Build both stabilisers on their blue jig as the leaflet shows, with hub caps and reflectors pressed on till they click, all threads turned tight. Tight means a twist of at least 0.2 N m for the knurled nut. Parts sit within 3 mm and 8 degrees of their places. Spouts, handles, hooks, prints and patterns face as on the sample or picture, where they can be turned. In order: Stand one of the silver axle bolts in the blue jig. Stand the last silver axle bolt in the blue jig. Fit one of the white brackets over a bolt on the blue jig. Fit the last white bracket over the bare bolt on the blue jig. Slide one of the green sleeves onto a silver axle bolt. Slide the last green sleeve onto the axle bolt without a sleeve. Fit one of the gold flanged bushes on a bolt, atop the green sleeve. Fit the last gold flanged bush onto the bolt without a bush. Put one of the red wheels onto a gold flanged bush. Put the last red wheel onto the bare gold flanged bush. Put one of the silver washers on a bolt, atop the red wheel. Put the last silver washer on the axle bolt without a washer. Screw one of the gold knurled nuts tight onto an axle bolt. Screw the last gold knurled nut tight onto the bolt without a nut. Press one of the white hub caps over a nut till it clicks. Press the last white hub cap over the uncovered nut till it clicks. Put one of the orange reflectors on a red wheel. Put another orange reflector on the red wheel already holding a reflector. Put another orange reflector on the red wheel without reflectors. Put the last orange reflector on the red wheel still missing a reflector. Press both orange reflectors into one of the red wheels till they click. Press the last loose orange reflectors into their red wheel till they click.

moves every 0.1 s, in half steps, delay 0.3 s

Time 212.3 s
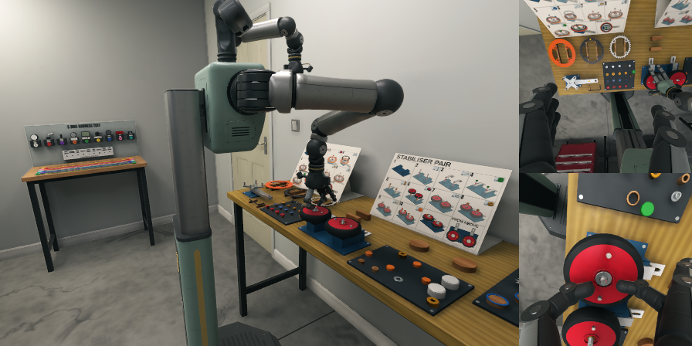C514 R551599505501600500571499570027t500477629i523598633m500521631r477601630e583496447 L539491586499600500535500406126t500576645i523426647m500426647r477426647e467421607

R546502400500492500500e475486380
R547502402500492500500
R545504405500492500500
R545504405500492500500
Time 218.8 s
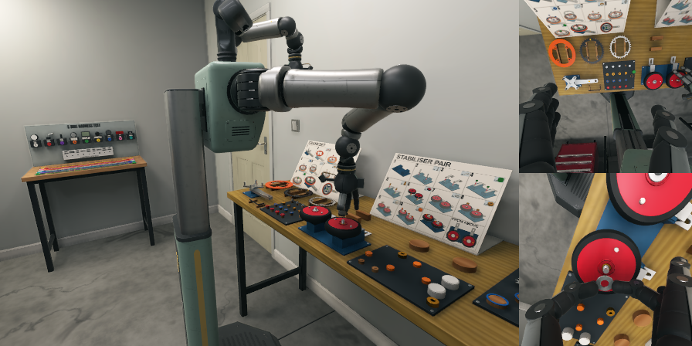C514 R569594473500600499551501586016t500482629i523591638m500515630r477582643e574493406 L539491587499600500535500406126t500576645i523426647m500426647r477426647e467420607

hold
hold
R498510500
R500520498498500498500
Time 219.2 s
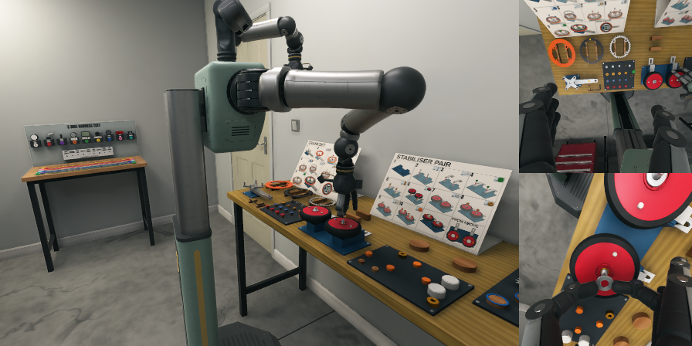C514 R568595473500600499551500586016t500482629i523591638m500515630r477582643e574494407 L539490586500600500535500406126t500576645i523426647m500426647r477426647e467420607

R499524496
R498522498
R498518500
R498512500
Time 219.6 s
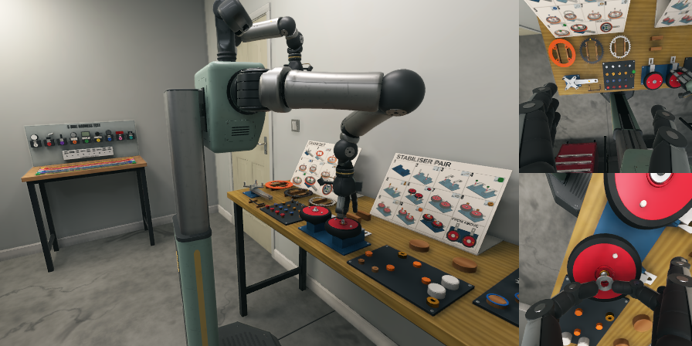C514 R568598473501600498551501586016t500482629i523591638m500515630r477582643e575495408 L539491586499600500535500406126t500576645i523426647m500426647r477426647e467420607

R498506500500500500500
hold
hold
hold
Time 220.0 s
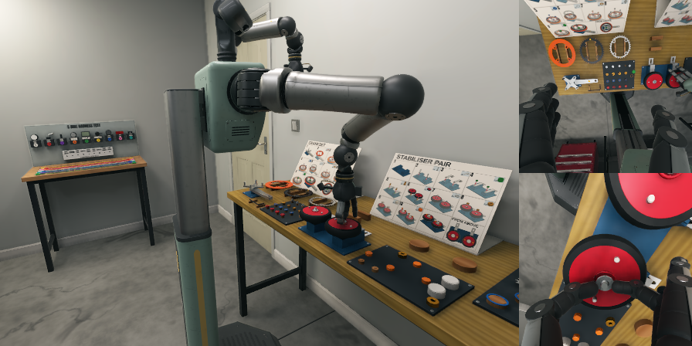C514 R568602473501600498551501586016t500482629i523591638m500515630r477582643e575497409 L539491586499600500535500406126t500576645i523426647m500426647r477426647e467420607

Rt500502499m500497499
R498500500t500500499m500499500
Rt500499500m500501500
hold
Rt500498500m500502500
Rt500497500i500503498m500503500r500505498
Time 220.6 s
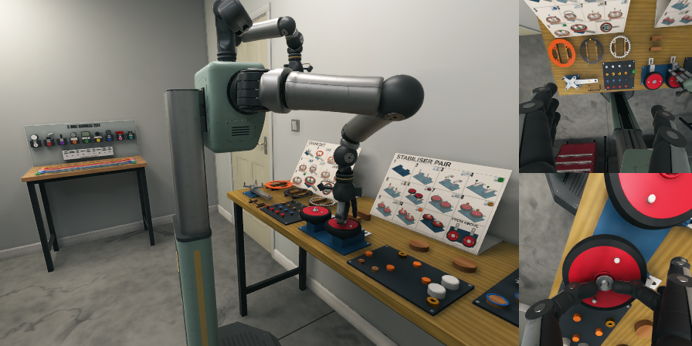C514 R568602473501600498551501586016t500482629i523591638m500515630r477582643e575498409 L539491586499600500535500406126t500576645i523426647m500426647r477426647e467420607

Rt500496500i500506495m500505500r500511494
Ri500509493r500513492
R498498498r500513491
Ri500507494r500511492
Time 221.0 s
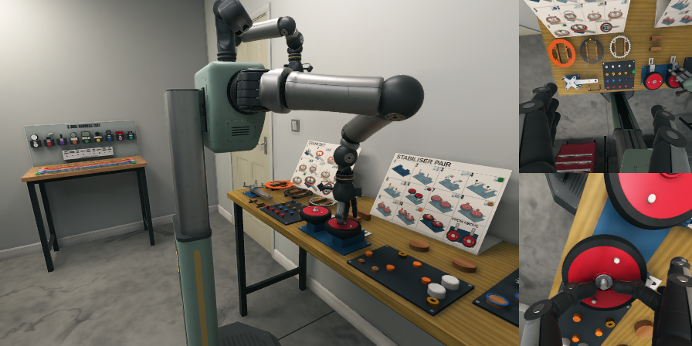C514 R568602473501600498551501586019t500480629i523592638m500517630r477583642e575498409 L539491586499600500535500406126t500576645i523426647m500426647r477426647e467420607

R498500498m500501500
Ri500503497r500504496
Ri500504496
Ri500504496
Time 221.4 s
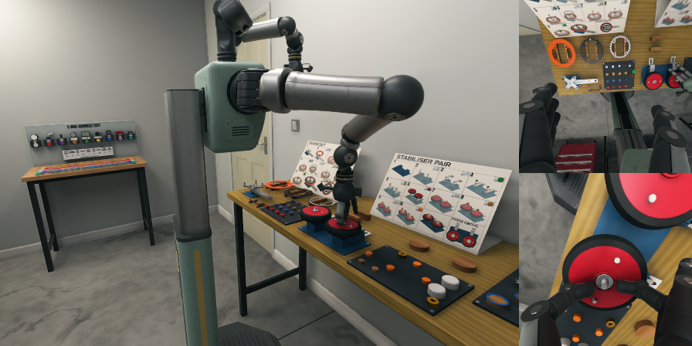C514 R568602473501600498550501586026t500477629i523599632m500521630r477598633e575498409 L539491586499600500535500406126t500576645i523426647m500426647r477426647e467420607

R498490498i500503498
R498476498
R498468500502500498500i500504496r500501500
R498468500i500502498e499480496
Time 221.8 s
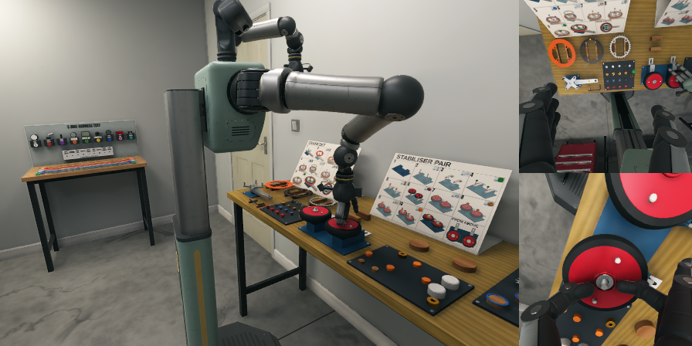C514 R568602473501600498550501586027t500477629i523599632m500521631r477602630e575498409 L539491586499600500535500406126t500576645i523426647m500426647r477426647e467420607

R498474498e500484498
R498486498e500492500
R498494500e502496498
Re500496500
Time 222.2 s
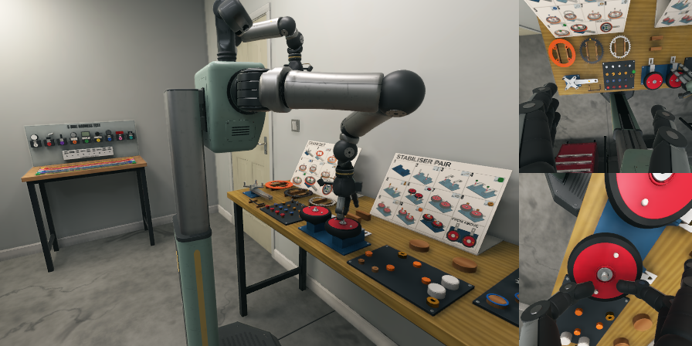C514 R568598473502600499551500586027t500477629i523602630m500521631r477603629e574495407 L539491586499600500535500406126t500576645i523426647m500426647r477426647e467420607

hold
hold
hold
Rt500498502m500502502
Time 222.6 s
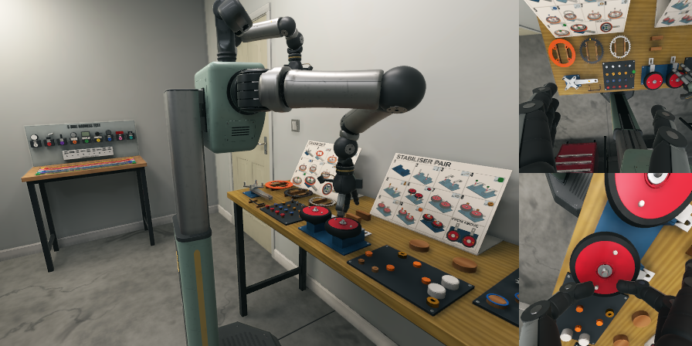C514 R569595473502600499551500586027t500477629i523602629m500521631r477603629e574493407 L539491586499600500535500406126t500576645i523426647m500426647r477426647e467421607

Rt500487512m500513511
Rt500470517m500532517
Rt500458514m500541514
Rt500459506m500536506
Rm500525499
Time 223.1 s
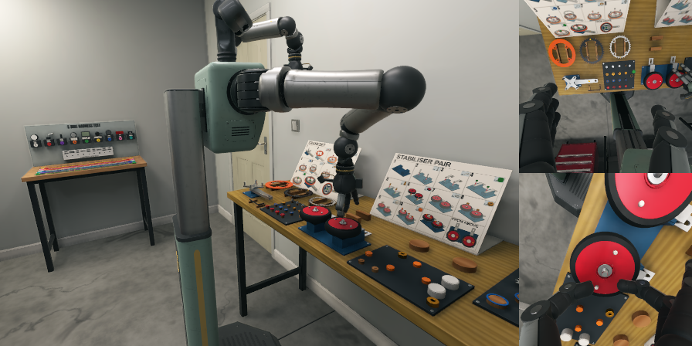C514 R569595473502600499551500586033t500474632i523602629m500525634r477603629e574493407 L539490586499600500535500406126t500576645i523426647m500426647r477426647e467420607

Rt500485498
Rm500506499
hold
R498494498500498500500t500503500m500496500
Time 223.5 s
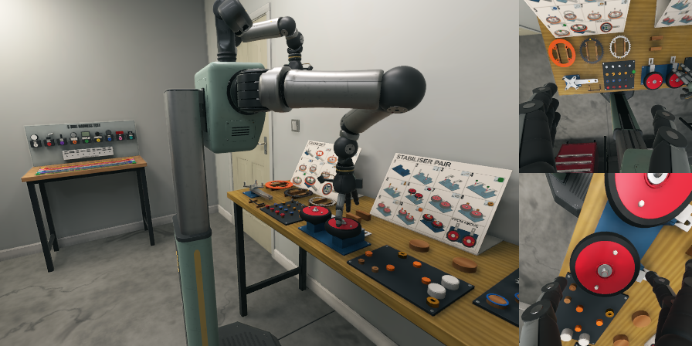C514 R569595473502600499551500586120t500430646i523602629m500568648r477603629e574493407 L539491586499600500535500406126t500576645i523426647m500426647r477426647e467420607

R500484498502494500500t500507500m500491500
R503482495502486500500t500510500m500489500
R509490493500476500500t500511500m500489500
R511498492500468498500t500509500m500489500
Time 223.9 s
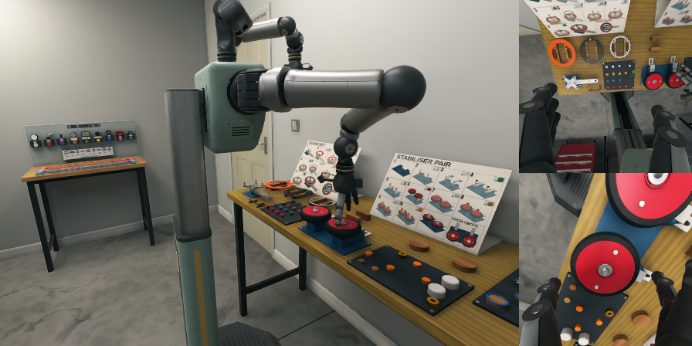C514 R569594473501600499549500587126t500427645i523602629m500571647r477603629e574493407 L539491586499600500535500406126t500576645i523426647m500426647r477426647e467420607

R513500492500464498500t500507500m500489500
R515500490500464500500t500506500m500489500
R515500490502464500500t500506499m500489500
R513500490502464500500t500507499m500489500e494490489
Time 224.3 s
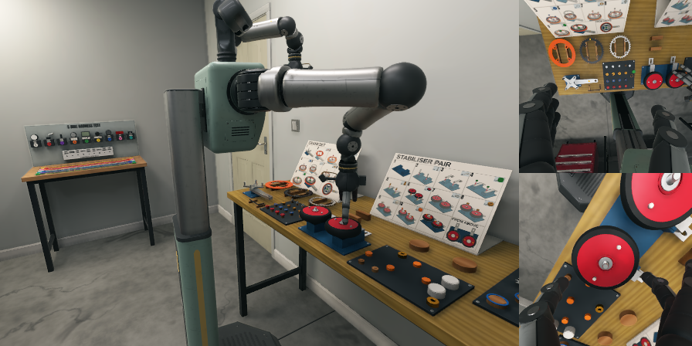C514 R571592471502600500531499595101t500439646i523602629m500557647r477603629e573492404 L539490586499600500535500406126t500576645i523426647m500426647r477426647e467420607

R511498490500464498500t500508499m500488500
R513498492500462498500t500508500m500488500
R513500492500462500500t500509500m500488500
R513500490500464500500t500509500m500488500
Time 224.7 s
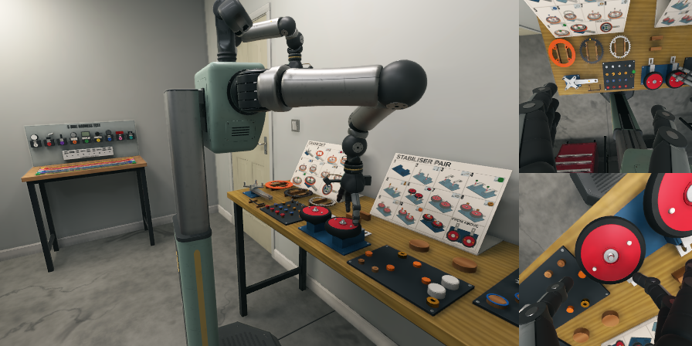C514 R574593469501600501504499600081t500445645i523602629m500545647r477603629e571491402 L539491586499600500535500406126t500576645i523426647m500426647r477426647e467420607

R513500490502464500500t500509500m500490500
R513500490502464500500t500509500m500495500
R513498490500464500500t500509500m500496500
R513498492500464498500t500510500
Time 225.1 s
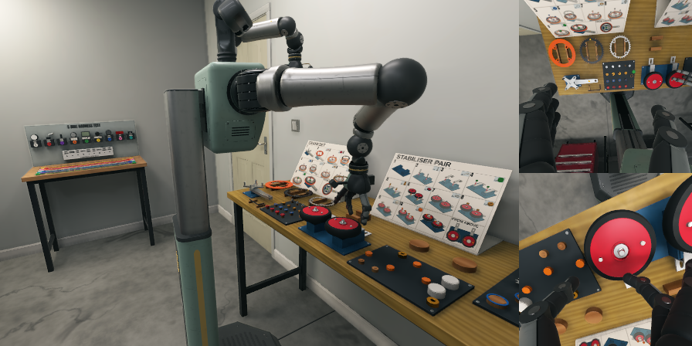C514 R578593467501600502476498597059t500454645i523602629m500531647r477603629e570490400 L539491586499600500535500406126t500576645i523426647m500426647r477426647e467420607

R513500492500464498500t500512500
R513500492500464500500t500502499m500496499
R515498492500464500500t500504499i500496504m500491498r500497502e500494502
R513498490500464500500t500502500i500501500m500501500r500499500e500492500
